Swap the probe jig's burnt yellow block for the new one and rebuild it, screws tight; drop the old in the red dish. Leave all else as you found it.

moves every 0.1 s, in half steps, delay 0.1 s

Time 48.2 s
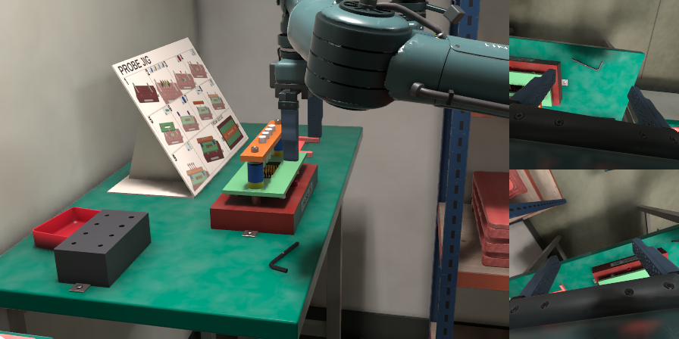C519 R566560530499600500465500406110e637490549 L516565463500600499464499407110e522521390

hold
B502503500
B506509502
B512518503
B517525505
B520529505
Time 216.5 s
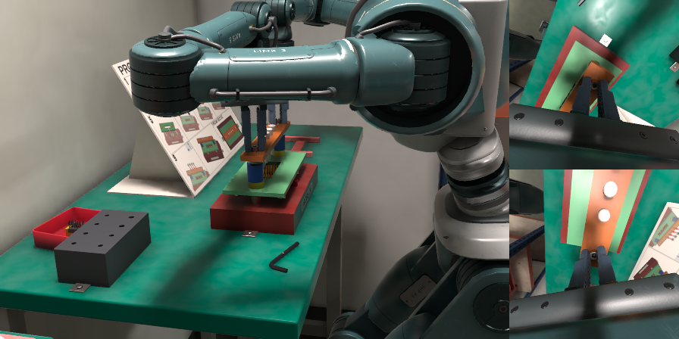C519 R508578552499600500402499481012e535528622 L497579505500600499400500490012e471533436

hold
hold
R500500500500492500500 L500500502500490498500
R500500502500450500500 L500500502500450500500
R500500502500406500500e500500498 L500500500500406500500
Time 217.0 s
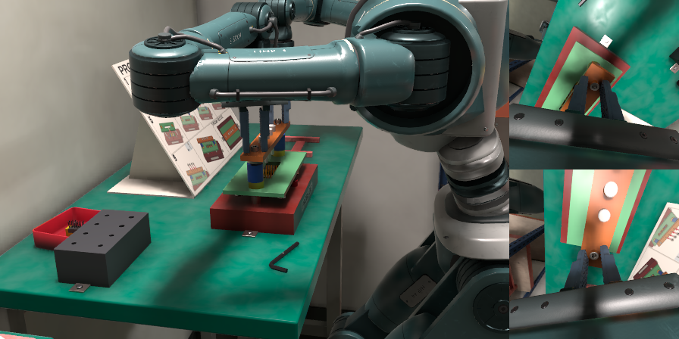C519 R508578552499600500402499479020e535528622 L498579504500600499401500488020e471533436

R500500500500384500500 L500498500500386500500
R500500500500380500500 L500498500500382500500
R500500500500380500500 L500500500500380500500e502486502
R500500500500380500500 L500500500500380500500
R500500500500380500500 L500500500500380500500
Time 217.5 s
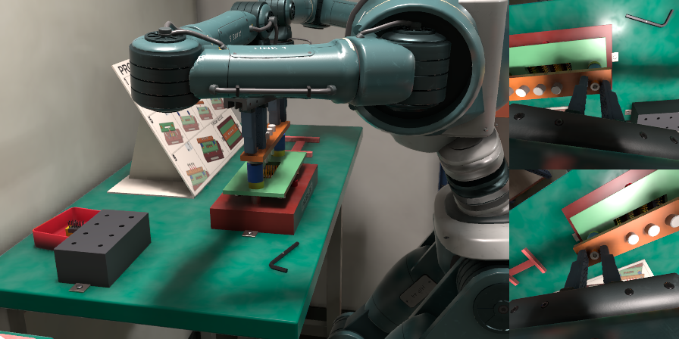C519 R508578552499600500465500406020e535529622 L498579505500600499455499411020e471531436

R500500500500380500500e500502502 L500500500500378500500
R500500500500380500500 L500500500500380500500
R500500500500380500500 L500500500500380500500e502482498
R500500500498380500500 L500500500500380500500
R500500500498380500500 L500500500500380500500
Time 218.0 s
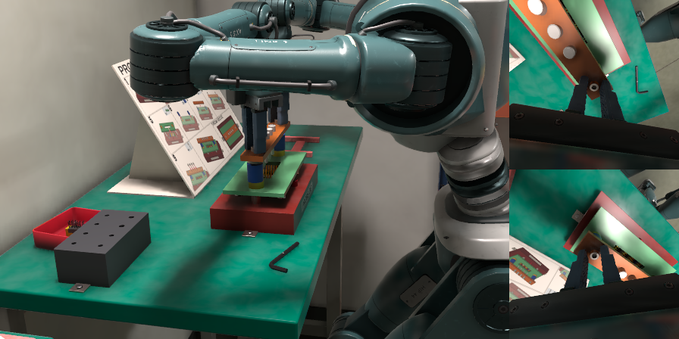C519 R508578552500600500568500427020e534531622 L498579505500600499561499420020e472527435

R500500500500380502500 L500500500500380500500
R500500500500380502500e498502496 L500498500500380500500
R500500500500380500500 L500498500500380500500
R500500500500380500500 L500500500500380500500e504478500
R500500500500380500500 L500500500500380500500
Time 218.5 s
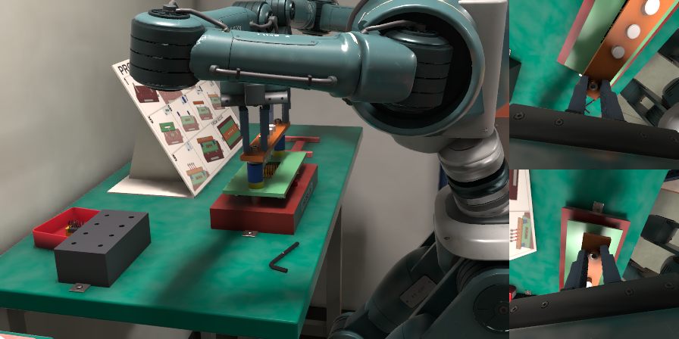C519 R508578552500600500596501528020e534533622 L498579504500600499598500519020e472525435

R500500500500380500500 L500500500500380500500
R500500500498380500500 L500500500500382500500
R500500500498380500500e502502500 L500500500500380500500
R500500500500380502500 L500500500498380500500
R500500500500380502500 L500500500498380500500
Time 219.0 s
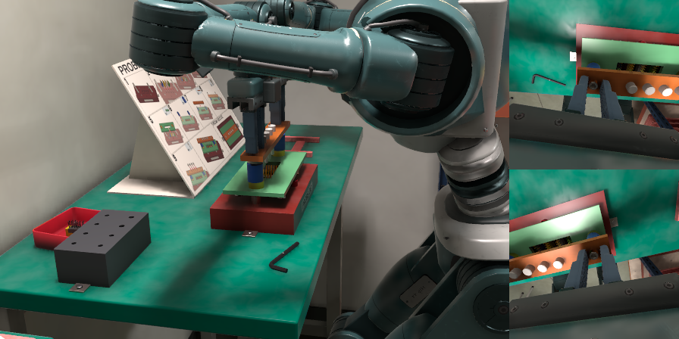C519 R508578552500600499518501598020e534536622 L498579504500600499527501596020e473520435

R500500500500380500500 L500500500500382500500
R500500500500388500480 L500500500500390502480e506476502
R500500500500430500500 L500498500500428500500
R500500500500474500500
L500498502500496500500
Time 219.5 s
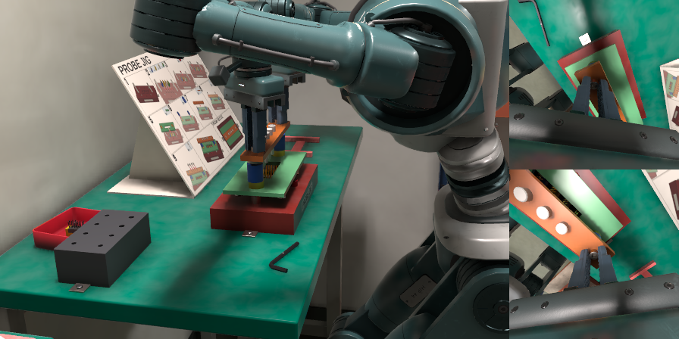C519 R508578552500600500429500571013e533538621 L498579504500600498437501577012e474515435

R500500500500508500500 L500498500500508500500
R500500500500550500500 L500498500500550500500
R500500500500594500500e504488506 L500500500500594500500
R500500500500616500500 L500500502500616500500
R500500500500620500500 L500500502500618500500
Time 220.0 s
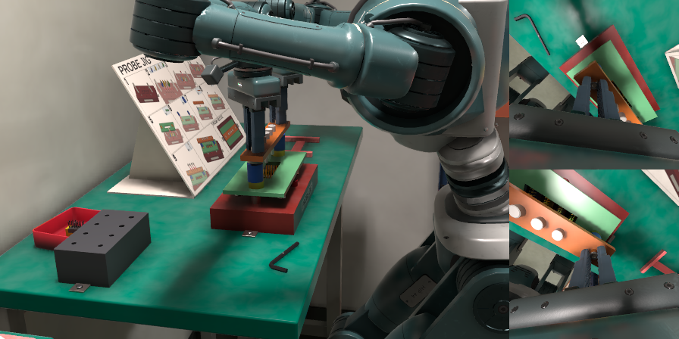C519 R508578552500600500456500590012e533537622 L498579504500600498466502594012e474517435

R500500502500620500500 L500500502500620500500
R500500502500620500500 L500500502500620498500
R500500502500620500500e500490500 L500500502500620498500
R500500502500620500500 L500500502500620500500
R500500502500620498500 L500500502502620500500
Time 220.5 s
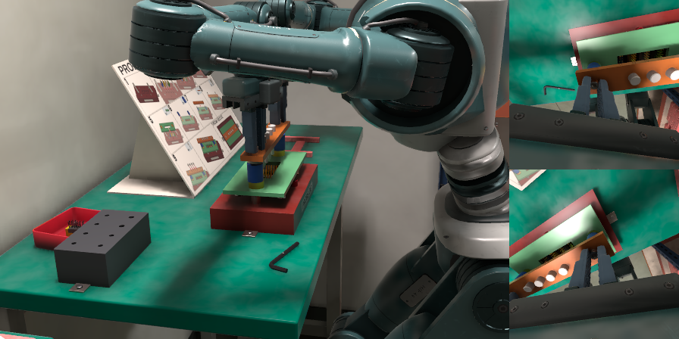C519 R508578552499600500561501579012e534535622 L498579504500600498568501573012e472522435

R500500502500618498500 L500500504500620498500
R500500502500620498500e500488500 L502500504500620498500e498510502
R500500502502620498500 L502500504502620498500
R500500502502620498500 L502500504502620498500
R500500502502620498500 L502500504502620498500
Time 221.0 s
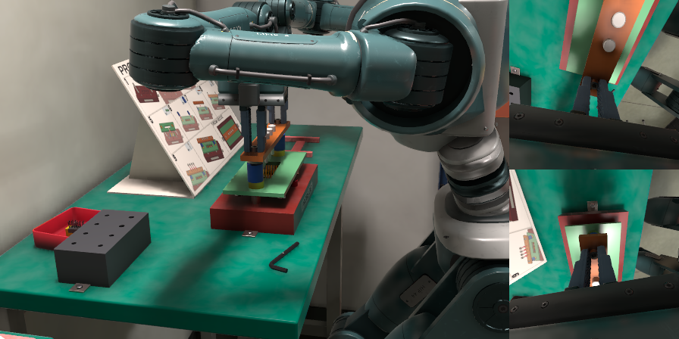C519 R508578552499600499598501481012e534533622 L497579504500600498596500472012e472525435

R500500502500620500500e502490500 L502500504502620498500
R500500502500620500500 L504500504500620498500
R500500502500620498500 L504500502500620498500
R500500502500620498500e502486498 L504500502500622498500e498508498
R500500502500620500500 L504500502500620498500
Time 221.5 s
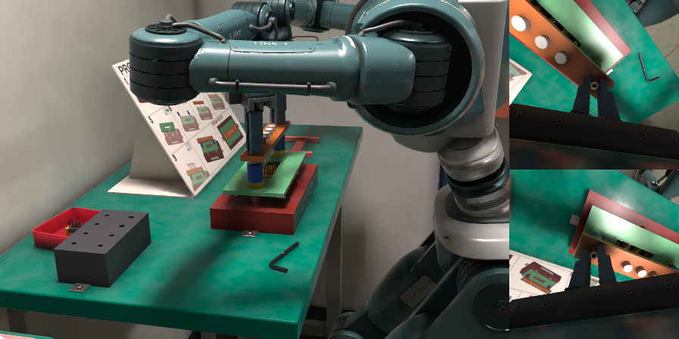C519 R508578552499600499527500404012e535531622 L497579504499600498518498402012e471529435

R500500502502620500500 L504500502500620498500
R500500502502620498500 L504500502500620498500
R500500502500620498500 L504500500500620498500
R500500502500620500500 L504500500500620498500
R500500502502612500500e502488502 L504500500498614498500
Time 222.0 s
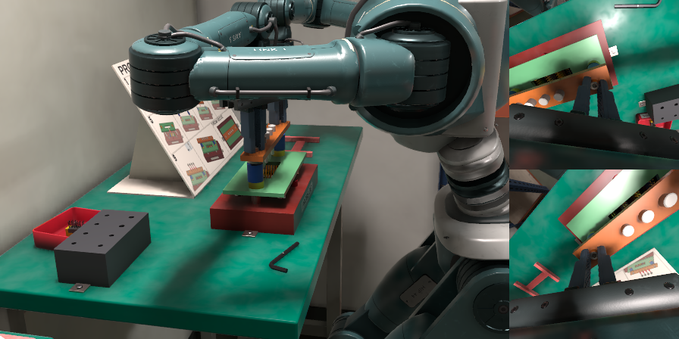C519 R508578552500600499419499441012e535529622 L497579505499600499414499450012e471533436

R500500502502572500500 L504500500498572498500
hold
L502500500500504500500
hold
hold
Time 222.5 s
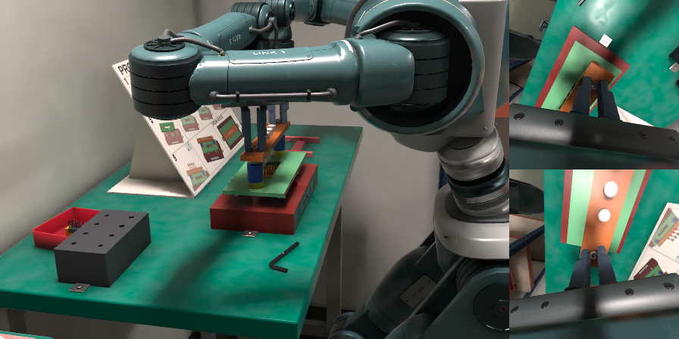C519 R508578552499600499402499480012e535527622 L497579505500600499400499490012e471534436

R500500502500500500510 L502500500500500498510
R500500502500500500508 L502500500500500498508
hold
hold
R500500498502492500500 L500500498500492500500
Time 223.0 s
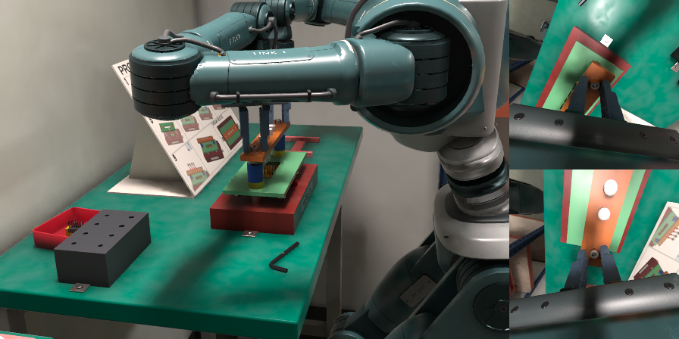C519 R508578552499600499402499481020e536527623 L498579505500600499400500491020e471534436

R500500498500450500500 L500500500500450500500
R500500500500406500500 L500500500498406500500e500486500
R500500500500384500500 L500500500498384500500
R500500500500380500500 L500498500500380502500
R500500500500380500500e500504502 L500500500500380502500
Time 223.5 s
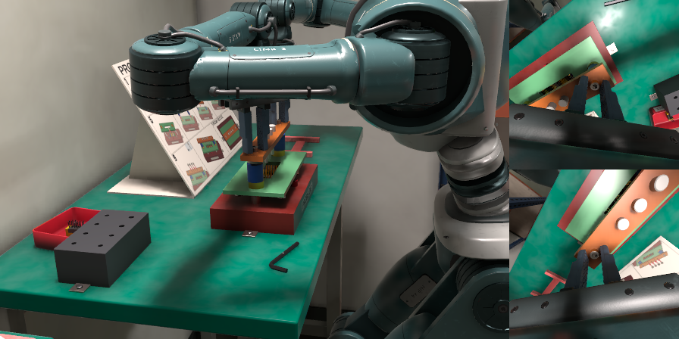C519 R508578552499600500428499431020e535529622 L498579504500600498421499438020e471532436

R500500500500380500500 L500500500500380500500
R500500500500380500500 L500500500500380500500e502484500
R500500500498380500500 L498500500500380500500
R500500500498380500500 L500498500500380500500
R500500500500380502500e500502500 L500498500500380500500
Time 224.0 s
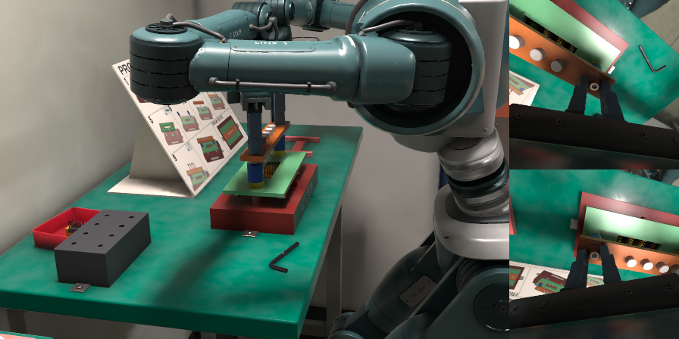C519 R508578552500600500530500405020e535531622 L498579504500600498520498402020e472529435

R500500500500380502500 L500500500500380500500
R500500500500380500500 L500500502500380500500
R500500500500380500500 L500500502500380500500e502482500
R500500500500380500500 L500500500500380502500
R500500500500380500500 L500500500500382502500
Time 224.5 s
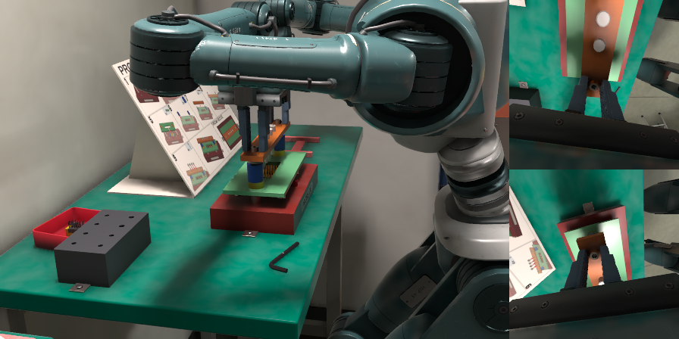C519 R508578552500600500599500484020e534533622 L498579505500600498597499475020e472526435

R500500500500380500500 L500500500500380500500
R500500500498380500500e500502500 L500498500500380500500e502484498
R500500500498380502500 L500498500500380500500
R500500500500380502500 L500500500500380500500
R500500500500380500500 L500500500500380500500e504480500
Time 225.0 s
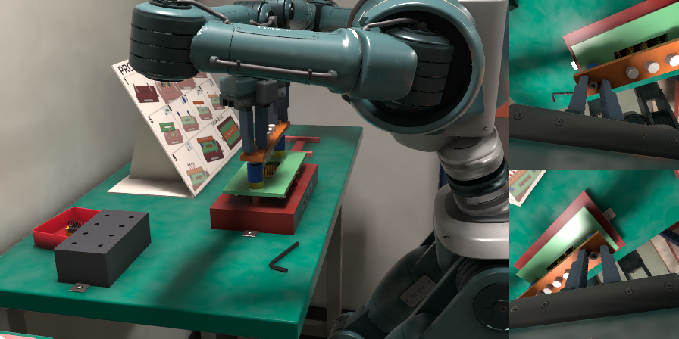C519 R508578552499600499558501581020e534535622 L498579504500600499566501575020e472522435

R500500500500380500500 L500500500500380500500
R500500500500380500500 L500500500500380500500
R500500500500380500500e498502498 L500500500500380500500
R500500500498388500480 L500500500500388500480
R500500500498430500500 L500500500500430500500
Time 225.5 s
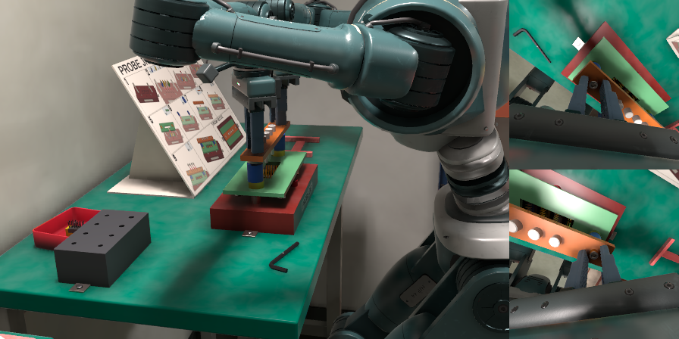C519 R508578552500600500453500588020e533537621 L498579504500600499462501592020e473517435

R500500500500474500500 L500500500500474500500
hold
R500500500500508502500 L500500502500508500500
R500500500500550502500 L500500502500550500500
R500500500500594500500 L500500502500594500500e498508500
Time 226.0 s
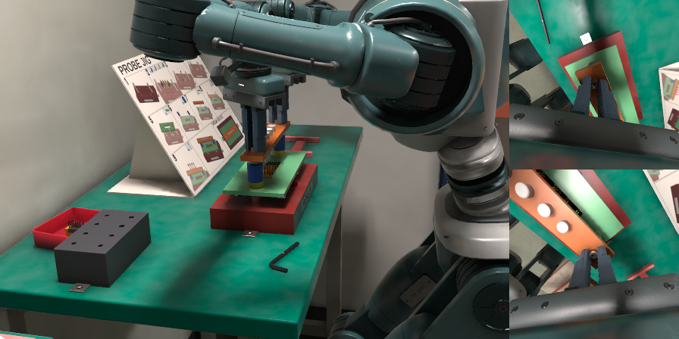C519 R508578552500600500429500571012e534537622 L498579504500600498437501577012e474516435

R500500500500614500500 L500500502500616500500
R500500500500618500500e500488500 L500500502500620500500
R500500500500620498500 L500500502500622498500
R500500500500622498500 L500500502500622498500
R500500500500620500500 L500500502500622500500
